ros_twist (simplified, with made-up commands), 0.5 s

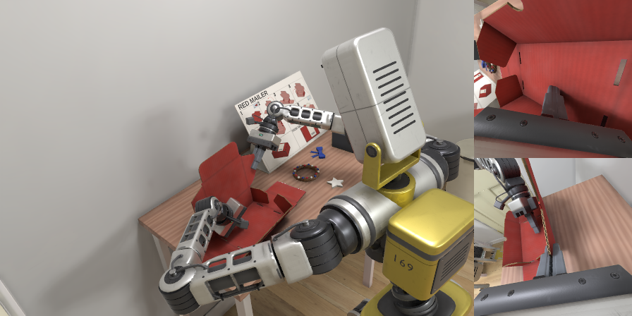R 545 22 140, -18 72 -67, 98 15 -10, 2. L 445 151 16, 15 -61 -78, 1 78 -62, 0. Base. Camera -343 607 843, 73 -43 -53, -57 -81 -12

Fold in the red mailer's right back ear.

right_twist: {linear: {x: 0.002, y: 0.001, z: 0.000}, angular: {x: -0.24, y: -0.23, z: 0.57}}
right_gripper: {position: 0.000}
left_twist: {linear: {x: 0.000, y: 0.000, z: 0.000}, angular: {x: 0.00, y: 0.00, z: 0.00}}
left_gripper: {position: 0.000}
cmd_vel: {linear: {x: 0.000, y: 0.000}, angular: {z: 0.000}}
